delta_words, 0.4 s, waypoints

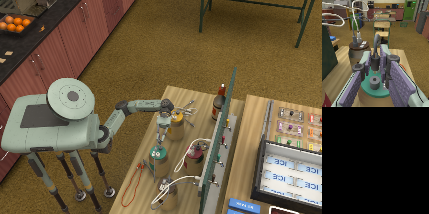R -65 1533 1112, -19 13 -97, -98 1 19, 16. Base. Camera 1822, -3 75 67, 100 4 0

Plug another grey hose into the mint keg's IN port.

R down 10 near 1 ccw 1 close 15 B500500500
